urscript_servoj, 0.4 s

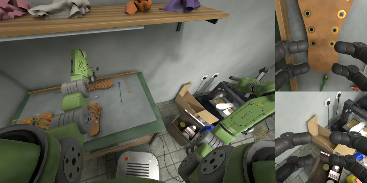R joints 47 4 53 90 161 115 -140, 520 -555 277, 74 -34 -58, -42 -91 0, 22, tips 19 -19 131, 18 19 130, -18 19 131, -18 -19 131. L joints 22 57 21 21 138 123 135, 657 434 87, 0 0 -100, -94 -34 0, 32, tips 18 24 131, 18 -24 131, -18 -24 130, -18 24 130. Torso joints 651. Base. Camera 110 5 672, 62 4 -78, 6 -100 0
servoj([0.8272, 0.0696, 0.9192, 1.5717, 2.8014, 2.0064, -2.4478]) # right
rq_move(211) # right
set_thumb([0.019, -0.019, 0.131]) # right
set_index([0.018, 0.019, 0.130]) # right
set_middle([-0.018, 0.019, 0.131]) # right
set_ring([-0.018, -0.019, 0.131]) # right
servoj([0.3911, 1.0009, 0.3607, 0.3707, 2.4014, 2.1424, 2.3601]) # left
rq_move(189) # left
set_thumb([0.018, 0.024, 0.131]) # left
set_index([0.018, -0.024, 0.131]) # left
set_middle([-0.018, -0.024, 0.130]) # left
set_ring([-0.018, 0.024, 0.130]) # left
set_torso([0.651])
set_base([0.000, 0.000, 0.0000])

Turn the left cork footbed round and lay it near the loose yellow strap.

set_index([0.018, 0.019, 0.131]) # right
set_middle([-0.018, 0.019, 0.130]) # right
set_ring([-0.018, -0.019, 0.130]) # right
servoj([0.3927, 1.0110, 0.3474, 0.3688, 2.4056, 2.1352, 2.3626]) # left
rq_move(92) # left
set_thumb([0.018, 0.050, 0.146]) # left
set_index([0.018, -0.052, 0.146]) # left
set_middle([-0.018, -0.052, 0.146]) # left
set_ring([-0.018, 0.052, 0.146]) # left
set_base([0.000, 0.000, -0.0003])
